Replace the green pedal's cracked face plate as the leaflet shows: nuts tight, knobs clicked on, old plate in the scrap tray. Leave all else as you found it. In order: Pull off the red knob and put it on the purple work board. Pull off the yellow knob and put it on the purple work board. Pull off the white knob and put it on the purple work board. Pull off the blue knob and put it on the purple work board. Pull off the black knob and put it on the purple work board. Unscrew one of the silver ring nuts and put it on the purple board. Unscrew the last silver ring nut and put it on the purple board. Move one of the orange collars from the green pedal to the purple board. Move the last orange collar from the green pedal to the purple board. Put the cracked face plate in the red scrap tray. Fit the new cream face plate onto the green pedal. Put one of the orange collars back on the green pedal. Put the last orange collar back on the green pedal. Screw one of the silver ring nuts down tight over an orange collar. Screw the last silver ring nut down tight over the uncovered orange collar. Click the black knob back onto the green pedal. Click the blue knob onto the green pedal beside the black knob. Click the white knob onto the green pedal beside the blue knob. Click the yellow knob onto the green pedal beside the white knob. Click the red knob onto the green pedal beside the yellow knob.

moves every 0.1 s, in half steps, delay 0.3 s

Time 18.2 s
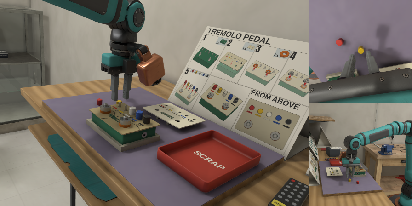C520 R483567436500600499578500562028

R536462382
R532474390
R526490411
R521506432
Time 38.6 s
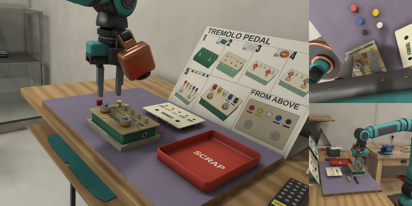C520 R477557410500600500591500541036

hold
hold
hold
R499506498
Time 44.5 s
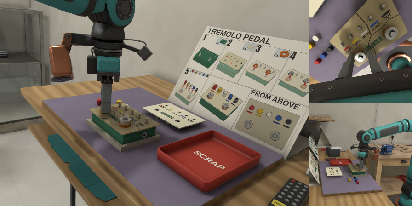C520 R477563402500600500511500401035

R499498498500638500500
R499498498500638500500
R499498498500638500500
R500498497502638499500
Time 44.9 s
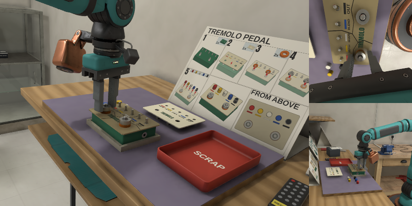C520 R477563402500600500435500424035

R500498497502638499500
R499496498502638499500
R499496498500640500500
R499498498500640500500
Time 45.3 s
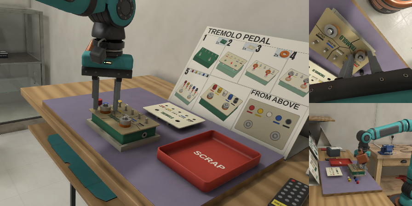C520 R477563402500600500400500497035

R499498498500638500500
R499498498500638500500
R499498498499638498500
R499498498499638498500
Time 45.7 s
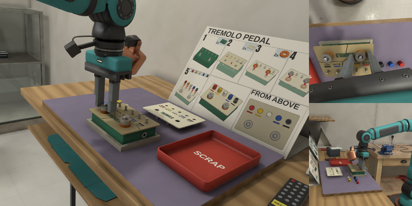C520 R477563402499600500431500573035

R499498498499638498500
R499498498500638500500
R499498498500638500500
R499498498500638500500
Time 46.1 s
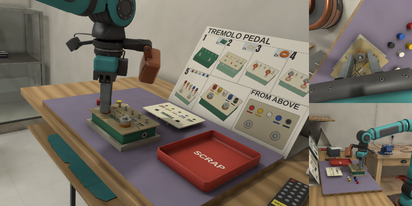C520 R477563402500600500508500600035

R499496498499620498500
R499496498500586500500
R499498498500550500500
R500498497
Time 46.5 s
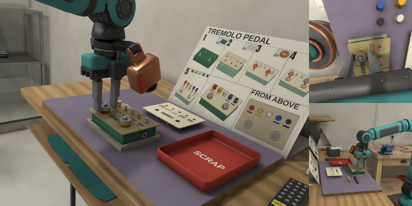C520 R477563402500600500579500561035

R500498497500508500500
hold
R499498498500500500465
hold
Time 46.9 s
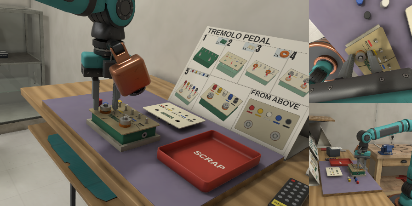C520 R477563402500600500594500535035

hold
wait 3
R499498498500454500500
R499498498500408500500
R499498498500374500500
